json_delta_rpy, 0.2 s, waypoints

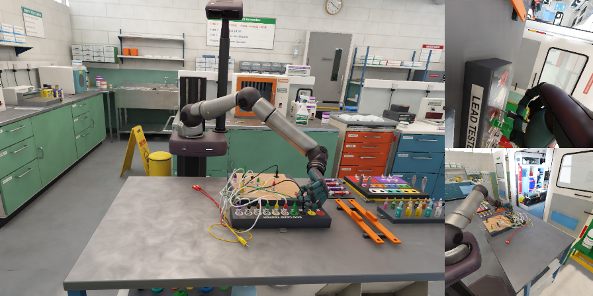R 620 386 77, 37 -80 -47, 90 43 0, 1, tips 18 34 107, 20 55 109, 6 45 62, -10 43 56, -22 42 50. Base. Camera 1384 43 506, -95 8 -30, 7 100 5

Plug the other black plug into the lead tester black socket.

{"arm": {"position": {"x": 0.5, "y": -0.5, "z": -4.8}, "rotation": {"roll": -0.2, "pitch": 0.0, "yaw": 0.1}, "grip": 0.00, "thumb": {"thumb_x": 1.0, "thumb_y": 8.9, "thumb_z": -4.1}, "index": {"index_x": 0.7, "index_y": -8.1, "index_z": -5.2}, "middle": {"middle_x": 0.0, "middle_y": -0.2, "middle_z": -0.2}, "ring": {"ring_x": -0.1, "ring_y": -0.4, "ring_z": 0.3}, "little": {"little_x": 0.4, "little_y": -0.3, "little_z": 0.4}}, "base": {"forward": 0.0, "left": -0.1, "turn_left": 0.0}}
